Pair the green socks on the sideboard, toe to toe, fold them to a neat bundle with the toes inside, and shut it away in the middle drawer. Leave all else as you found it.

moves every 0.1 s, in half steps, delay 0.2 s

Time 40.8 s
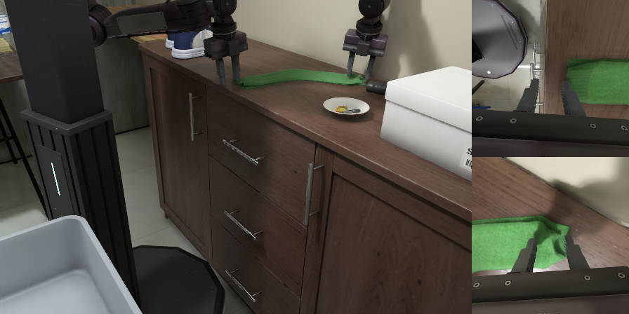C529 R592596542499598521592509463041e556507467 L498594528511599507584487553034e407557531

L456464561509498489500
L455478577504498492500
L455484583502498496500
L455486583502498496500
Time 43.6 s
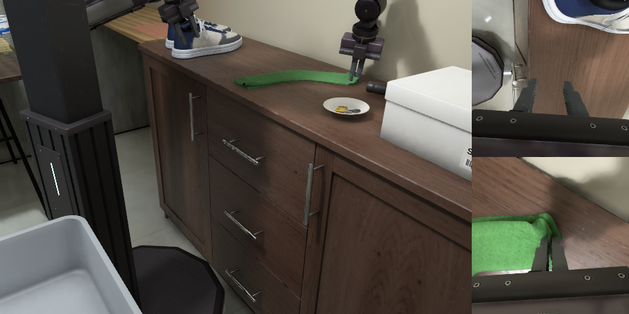C529 R590599542499598521593509464004e556507467 L467578579528594519578466553040e383558526

R462454500495488490500
R452440499493484490500
R446440499493482490500
R436442502493476490500
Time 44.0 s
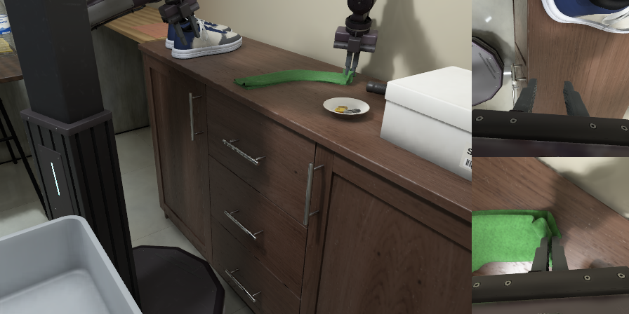C529 R585593542503598518595503469004e557505463 L468578580528594519578466553040e383558526

R428448502492468492500
R424454503492464492500e507466512
R420460501490464491500e509452519
R418470501493466490500e505458524
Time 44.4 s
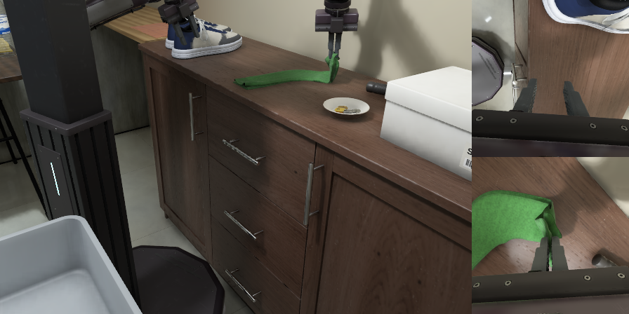C529 R571581542507599514599495489004e558501460 L467578580528594519578466553040e383558526

R416486501493464486500e502462528
R418502499495464482500e500466534
R422516499497468482500e498482536
R426524502499468482500
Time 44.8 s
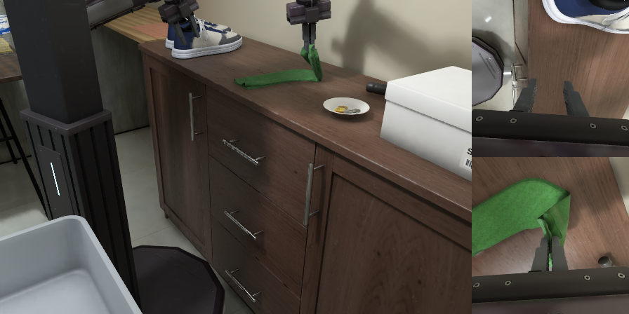C529 R553576542514598511597485517004e559491464 L467578579528594519578466553040e383558526

R428530502499468480500
R430532500501470480500
R434534500501474484500
R444536501499482490500
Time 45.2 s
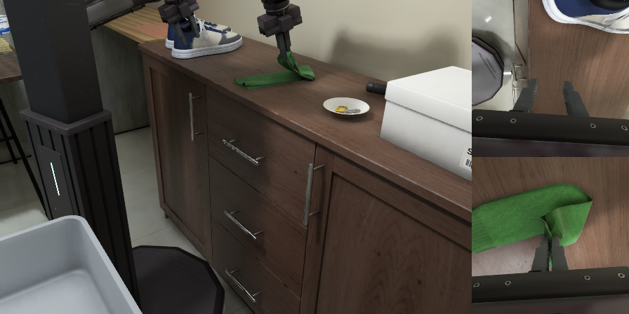C529 R537582543525596515587471539004e558491473 L468578580528594519578466553040e383558526

R456536501498490496500
R464538500500494500500
R468536500500494500510e489516523
R476520497
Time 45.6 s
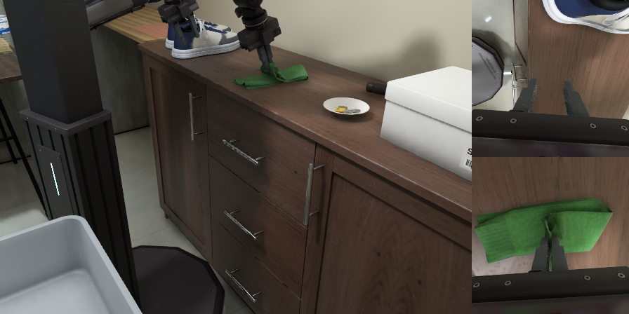C529 R526590543529594518580466549004e555496482 L467578580528594519578466553040e383558526

R486504495500500500532
R487500491500500500500
R483498489500500502500
R473498482493500510500
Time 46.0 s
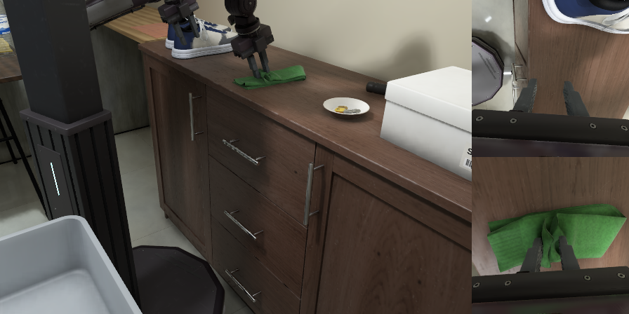C529 R522594542529594518579466551032e553499485 L467578580528594519578466553040e383558526

R463496476489500517500
R460490474487500519500e502488502
R456484471489500517500e501472510
R454478471489500517500e501460514
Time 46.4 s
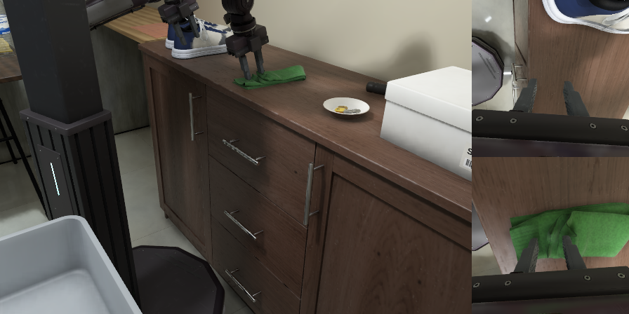C529 R516594538520597513582476552036e553499484 L467578580528594519578466553040e383558526

R456474473489500515500e501468510
R473482482493500510500e500484504
hold
hold
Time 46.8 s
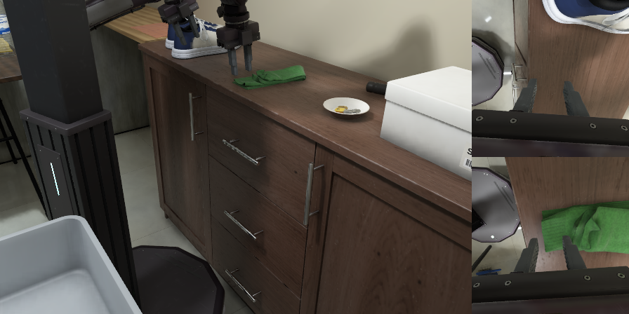C529 R507589533509599505584490554036e553492487 L467578580528594519578466553040e383558527

hold
R498498500
hold
hold
hold
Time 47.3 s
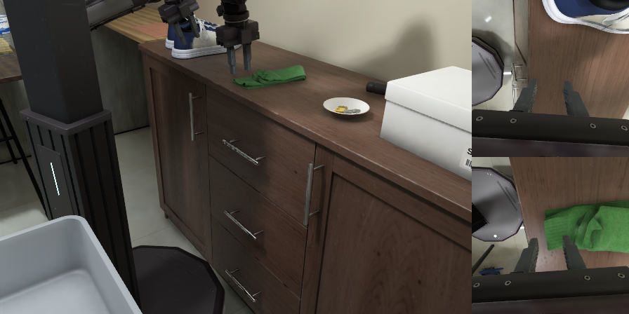C529 R506589532508600505584491554036e553492487 L467578580528594519578466553040e383558527

hold
R504532504
R508562506
R506552502
R502526500502500500478
R508510504
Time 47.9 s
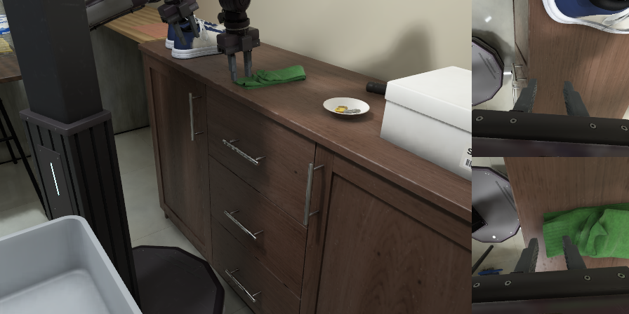C529 R507596533508600505584491554036e553495487 L467578580528594519578466553040e383558527

R515502509500500498464
R515502509500500498500
hold
hold
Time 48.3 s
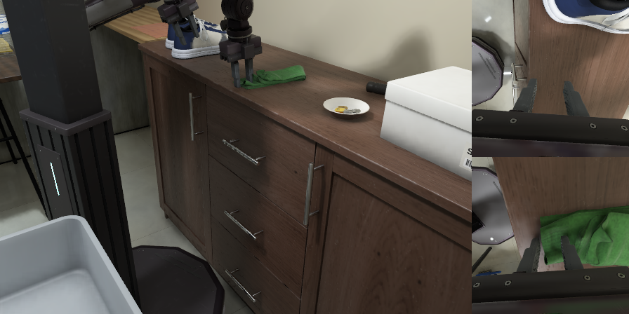C529 R509599534508600505584490554024e553497487 L467578579528594519577466553040e383558527

R498500498
R510476505496502506500
R523450511493502512500
R535438516493502514500
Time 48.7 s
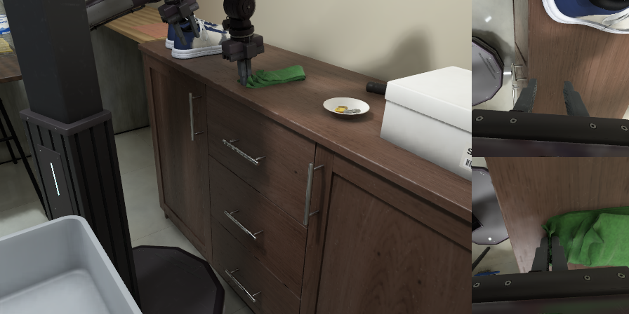C529 R510599535508600505583490554004e553497487 L467578580528594519578466553040e383558527

R543438521493504512500e509462487
R553442525493506510500e507462490
R560450528494506508500e502466496
R564466532493506510500e499468510
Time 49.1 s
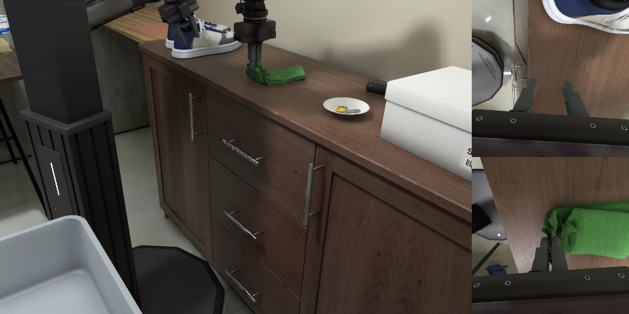C529 R518587539499600500585500553004e555490482 L467578580528594519578466553040e383558527

R566484534493506512500e495478520
R566506532493506514500e490494529
R562522530493506514500e486510539
R554530527493506512500
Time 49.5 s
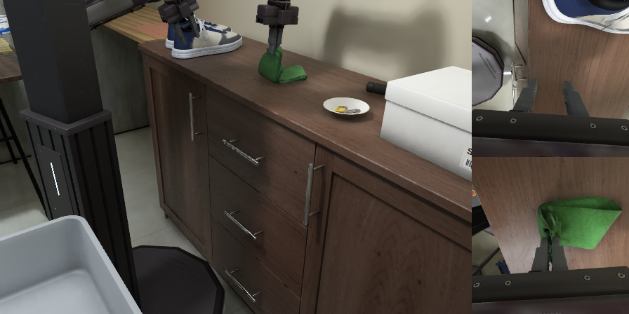C529 R532580546491600495587510549004e555483483 L467578580528594519578466553040e383558526

R547536523496504508500
R539536520
R531534514500502500510
R520520507
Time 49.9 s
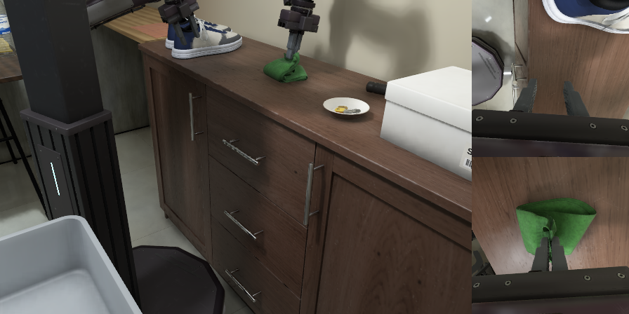C529 R544585552482598491587520545004e551486492 L468578580528594519578466553040e383558526

R510504505500500500532
R508498502
R514498507502500496500
R529500512509500479500
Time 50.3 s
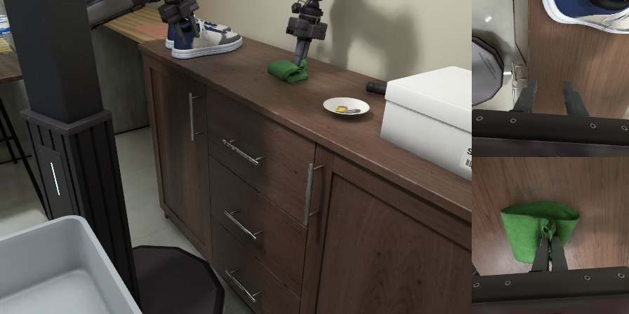C529 R550591555481598490587521544004e548490496 L467578580528594519578466553040e383558526

R537494516518500465500
R512464505514502473500
R484438493507504488540
R473446488506520496540
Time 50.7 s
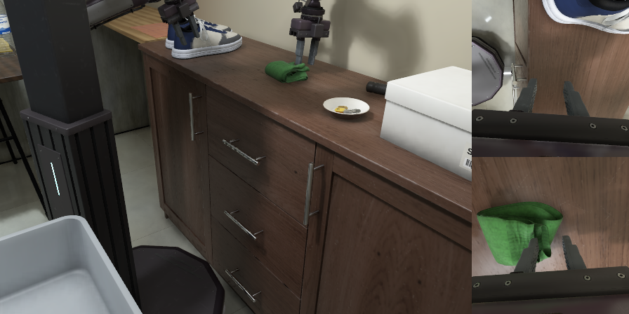C529 R556591558495600497589506545036e550488494 L467578580528594519578466553040e383558526

R473468488506542498540
R479482491508556498540e510498475
R482490493510562497534
R483494491512566497500
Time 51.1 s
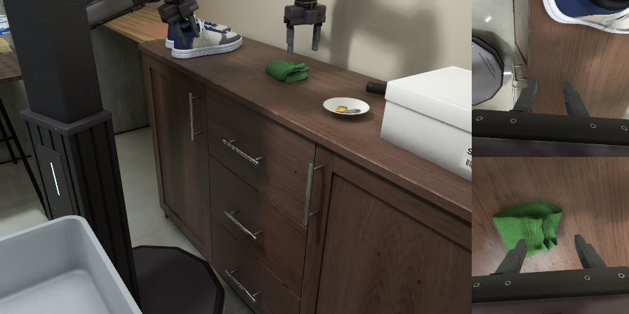C529 R552581556501600503595498530076e554484486 L467578579528594519578466553040e383558526

R481494491512568497500
R481496491512568497500
R481496491510566497500
R481496491510566497500e500506500
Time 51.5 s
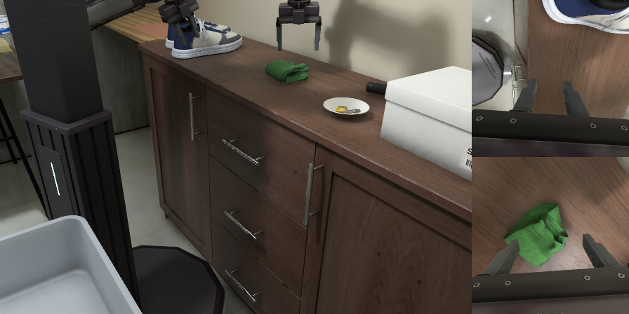C529 R549579555507599510598495480103e557486479 L468578580528594519578466553040e383558527

R481498491512568497500e500508500
R481498489512568497500e498508506
R483496487510562497500
R488496493508538498500
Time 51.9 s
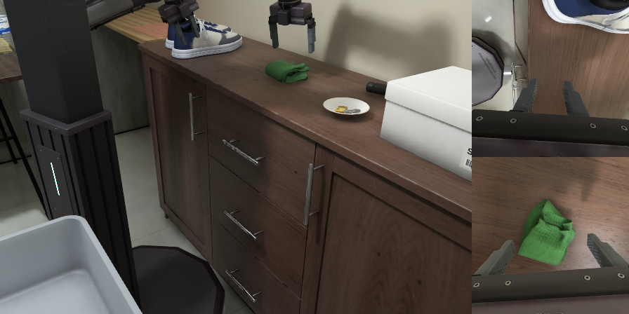C529 R545579553515598513575497434110e557488478 L467578580528594519578466553040e383558527

R494498498
R498498498500502500500
hold
hold
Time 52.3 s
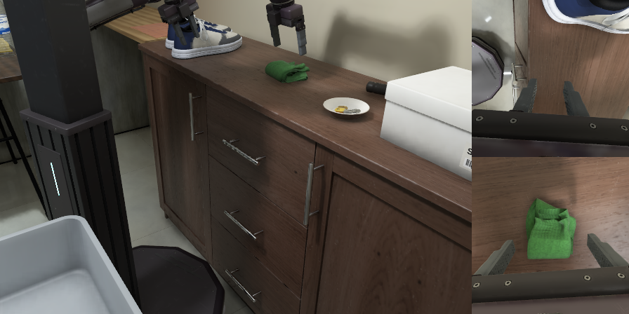C529 R543578551521597513553500415110e557489478 L467578580528594519578466553040e383558527

R500534502
R500570504
R500582504
R502576504
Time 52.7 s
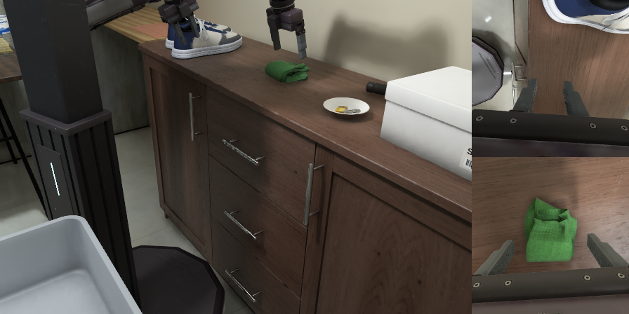C529 R543584551521597512552500415110e556490479 L467578579528594519578466553040e383558527

R500554500
R498528498500500500460e496510508
R498510498500500500460e498498508
R498502500500500500460
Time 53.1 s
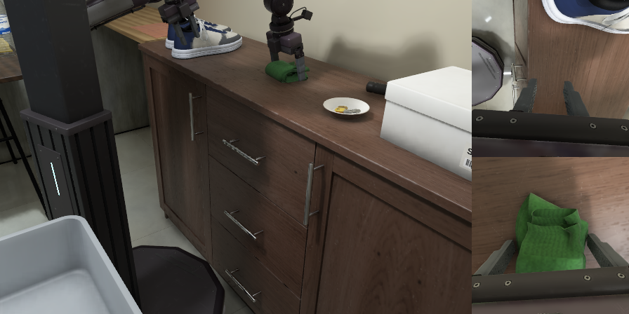C529 R543598552520597512553500415110e554498482 L468578580528594519578466553040e383558527

hold
R498500498500500498490
R498500498500500498490
R498500498500500500490
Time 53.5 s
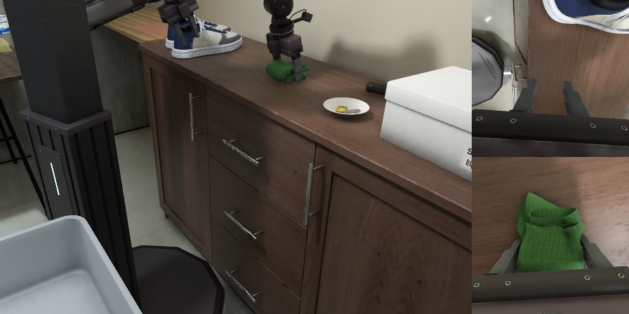C529 R543599553520597513553500415074e554498482 L467578580528594519578466553040e383558527

R498500498500500500490
R498498498500500500490
R498498498500500500490
R498498498500500500490
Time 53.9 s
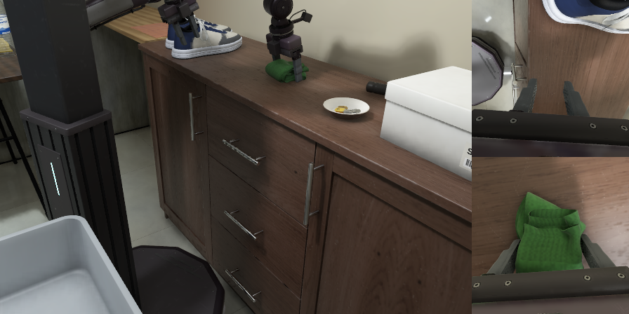C529 R543599552521597513553500415086e554498482 L467578580528594519578466553040e383558527

R498498500500500500490
R498498500500500500490
R498498498500500500490
R498498498500500500490
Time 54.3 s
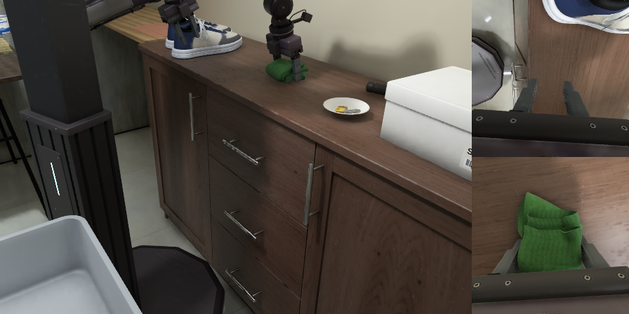C529 R543599552520597513553500415076e554498482 L467578580528594519578466553040e383558527

R498498500500500498490
R498498500500500498490
R498498498500500500490
R498498498500500500490
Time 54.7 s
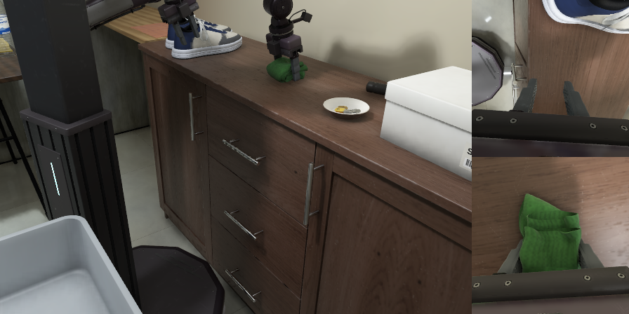C529 R543599552521597513553500415066e554498482 L467578580528594519578466553040e383558527

R498498500500500500490
R498498500500500500490
R498498500500500500490
R498498498500500500490
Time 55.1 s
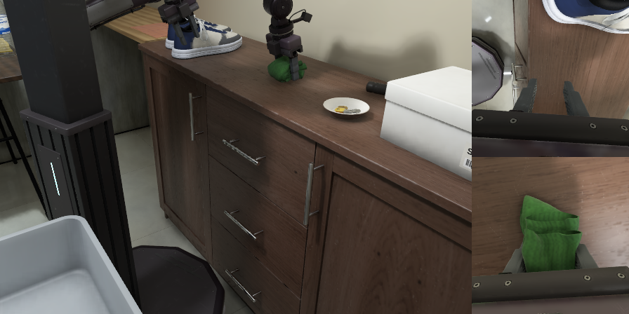C529 R543599552521597513553500415056e554498482 L467578580528594519578466553040e383558527

R498498498500500500490
R498498500500500500490
hold
R498500498500500500490
R498500498500500500490
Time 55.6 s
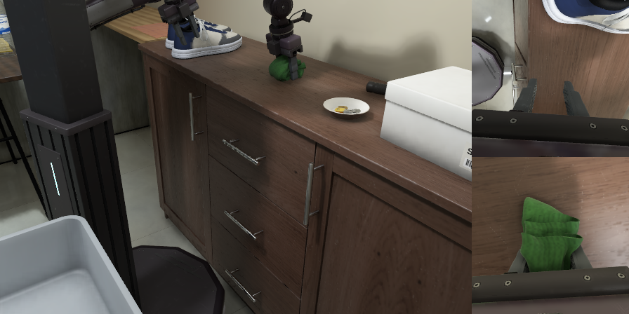C529 R543599552521597513553500415040e554498482 L467578580528594519578466553040e383558527

R498498498500500500490
R498498498500500500490
hold
R500500500500500500490
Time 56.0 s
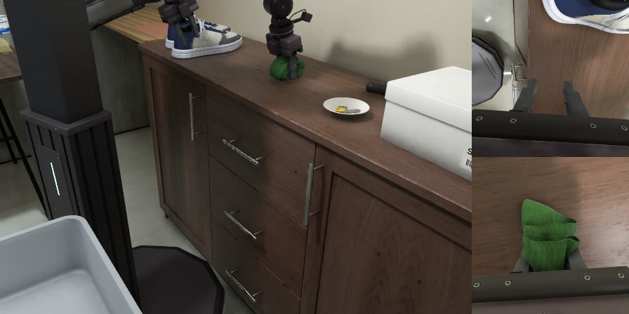C529 R543599552520597513553500415035e554498482 L467578580528594519578466553040e383558527

R500500500500500500490
R498498498500500498490
hold
R498500500500500500490
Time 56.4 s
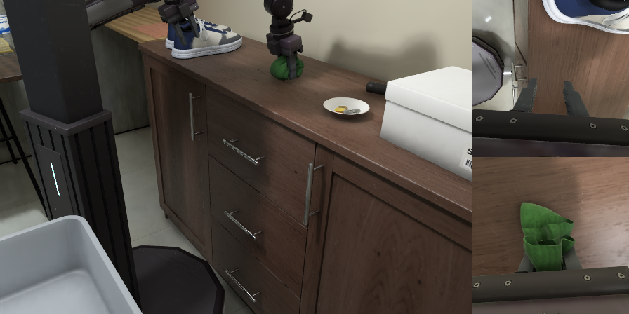C529 R543599552520597513553500415029e554498482 L467578580528594519578466553040e383558527

R498500500500500500490
R498500498500500500490
R498494498500500500490
R498462498500500500490
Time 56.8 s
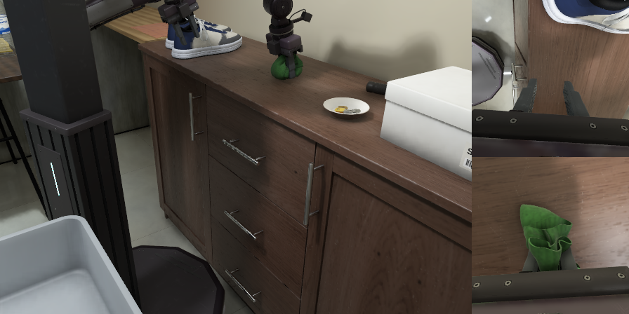C529 R543599552521597513553500415020e554498482 L467578580528594519578466553040e383558527

R498426500500500500490
R494410498
R486414493498498500500e506460496
R473432486496486500500
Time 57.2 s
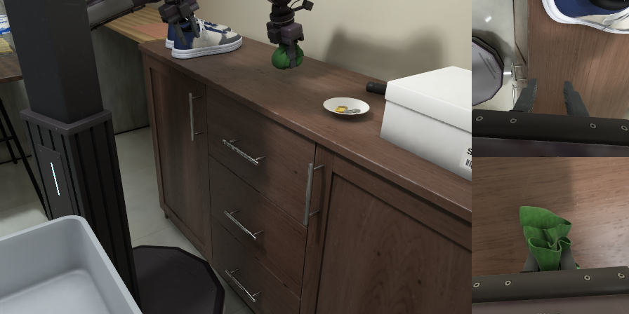C529 R543588552520597513553500415019e555495480 L468578580528594519578466553040e383558527

R459450481496470498500
R447472475496456498500
R440486470494450498500
R436496468494446498500
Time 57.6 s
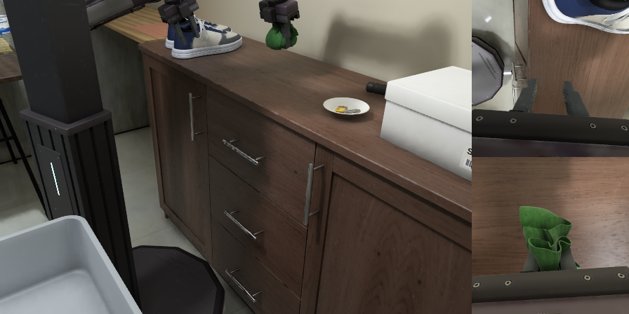C529 R538576550519597514562499422019e557488478 L467578580528594519578466553040e383558527

R432500468494446498500e498482506
R430500466492446498500e497472516
R434498468494450498500e499484514
R459500480496468500500e500496506
